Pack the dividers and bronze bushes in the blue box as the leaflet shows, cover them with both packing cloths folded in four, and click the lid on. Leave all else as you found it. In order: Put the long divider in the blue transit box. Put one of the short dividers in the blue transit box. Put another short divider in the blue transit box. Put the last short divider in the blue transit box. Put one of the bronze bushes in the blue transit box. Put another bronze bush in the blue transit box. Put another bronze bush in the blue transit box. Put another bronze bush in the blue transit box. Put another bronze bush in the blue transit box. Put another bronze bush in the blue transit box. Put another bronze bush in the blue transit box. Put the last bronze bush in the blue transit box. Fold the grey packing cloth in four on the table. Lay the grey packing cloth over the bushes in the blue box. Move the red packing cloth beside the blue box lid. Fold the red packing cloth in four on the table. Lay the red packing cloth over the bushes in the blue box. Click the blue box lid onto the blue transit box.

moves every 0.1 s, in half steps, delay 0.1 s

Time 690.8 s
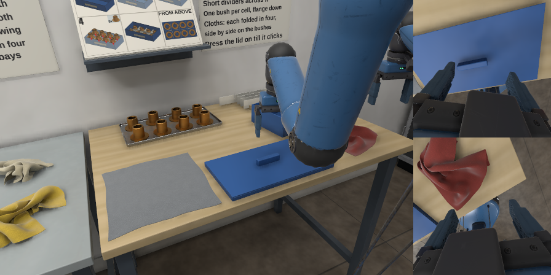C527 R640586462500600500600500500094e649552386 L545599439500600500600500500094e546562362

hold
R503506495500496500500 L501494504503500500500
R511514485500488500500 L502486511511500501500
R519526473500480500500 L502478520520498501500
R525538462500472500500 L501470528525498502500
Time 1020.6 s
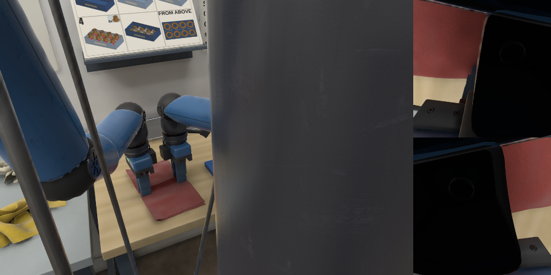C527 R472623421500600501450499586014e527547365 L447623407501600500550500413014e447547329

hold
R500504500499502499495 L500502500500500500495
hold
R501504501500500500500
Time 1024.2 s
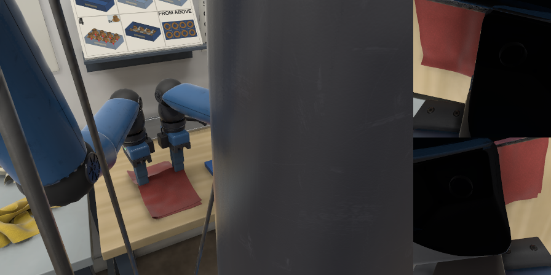C527 R471613420499600499450500587003e528547364 L447615407504600502550499413003e446548326

R492496494498500504500 L500518500506500492500
R490496495498500504500 L500518500506500492500
R493496495498500504500 L500518500505500490500
R493494495498500504500 L500518500505500490500
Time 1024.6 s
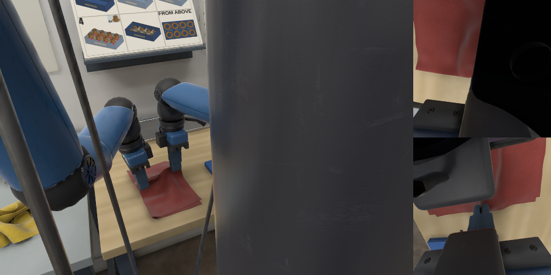C527 R469612419496600498450499587003e528547364 L447620407510599506550500413003e445548325

R495496497497500503500 L500514500505500493500
R495498497497500503500 L500510497
L500506497501500499500
hold
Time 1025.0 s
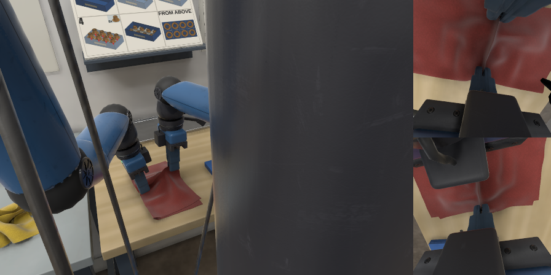C527 R468612418494600497450500587003e528547364 L447622407514599508550500413003e445549324

hold
hold
R497502500 L497502500
R493504498 L493502498
R489504496 L489500494
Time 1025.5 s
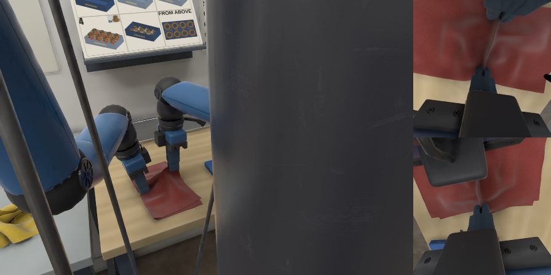C527 R468612418494600497450500587003e528547364 L447622407514599508550500413003e445549324

R486506496 L488498492
R488510495 L489500494
R492512497 L493500495
R496514498
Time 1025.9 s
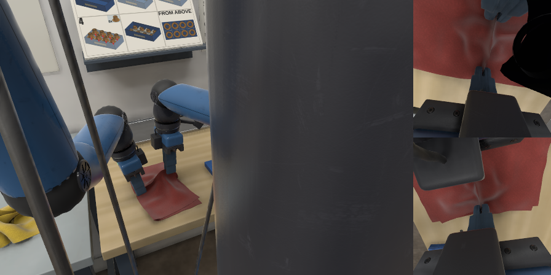C527 R465614417494600497450500587003e526547365 L445622405514599508550500413003e444549322

R500518500
R500518500
R500518500
R500518500
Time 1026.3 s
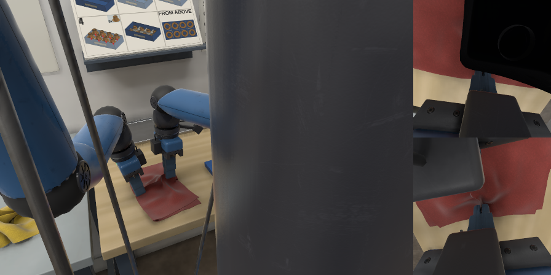C527 R465618418494600496450500587003e525546365 L445622405514599508550500413003e444549322

R501516499500500500514 L499500499
R500510500500500500512
hold
hold
